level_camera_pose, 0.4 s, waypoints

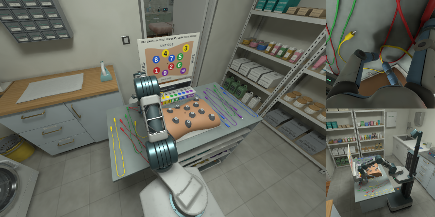R -114 656 589, 10 96 -25, 92 0 38, 19, tips 0 -19 157, 124 0 138, 0 19 157, -124 0 138. Base. Camera 1570, 0 71 70, 100 0 0
R472664397510596475592500538019t500500500i500500500m500500500r500500500 B500500500

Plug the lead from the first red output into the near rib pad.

R468664391510596475592500538019
